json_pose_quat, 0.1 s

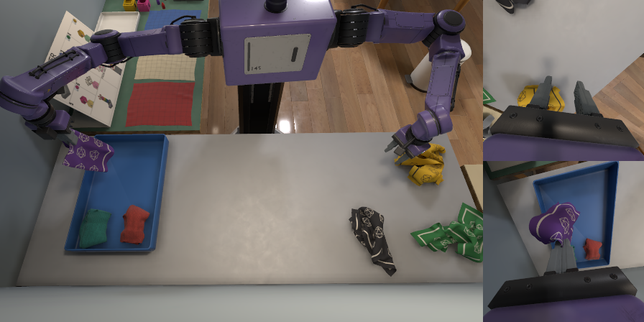R 336 -653 1074, 0 -2 -100, 7 100 -2, 3. L 408 415 933, 0 0 -100, -92 -38 0, 45. Base. Camera 766 -151 1757, -42 2 -91, 8 100 -1
{"right": {"position": [0.336, -0.653, 1.074], "rotation": [0.000, -0.037, -0.999, 0.012], "gripper": 0.003}, "left": {"position": [0.408, 0.415, 0.933], "rotation": [0.001, 0.831, -0.556, 0.002], "gripper": 0.045}, "base": [0.000, 0.000, 0.000]}

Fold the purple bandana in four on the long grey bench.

{"right": {"position": [0.328, -0.719, 1.072], "rotation": [-0.002, -0.037, -0.999, 0.030], "gripper": 0.002}, "left": {"position": [0.408, 0.415, 0.932]}}
